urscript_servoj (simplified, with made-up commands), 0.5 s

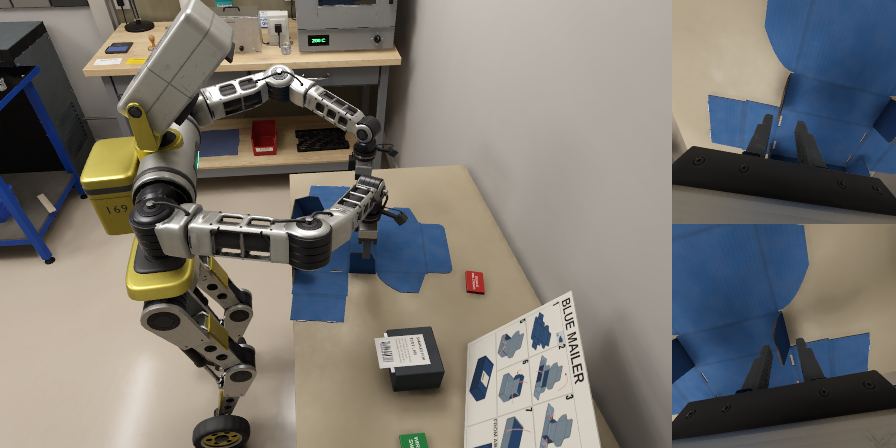R joints 91 23 -104 79 93 -77 69, 510 -103 102, 1 0 -100, -24 -97 0, 34. L joints 98 18 -115 64 109 -76 27, 547 128 128, -5 1 -100, -24 -97 0, 32. Torso joints 444. Base. Camera 276 -885 945, 14 72 -68, 98 -19 0
right: servoj([1.5814, 0.4036, -1.8125, 1.3702, 1.6249, -1.3356, 1.2063])
right: rq_move(176)
left: servoj([1.7165, 0.3122, -2.0087, 1.1157, 1.9032, -1.3324, 0.4762])
left: rq_move(181)
set_torso([0.444])
set_base([0.000, 0.000, 0.0000])

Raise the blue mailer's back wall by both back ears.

right: servoj([1.5755, 0.4046, -1.8110, 1.3550, 1.6293, -1.3364, 1.1901])
left: servoj([1.7152, 0.3052, -2.0057, 1.1087, 1.9036, -1.3331, 0.4775])
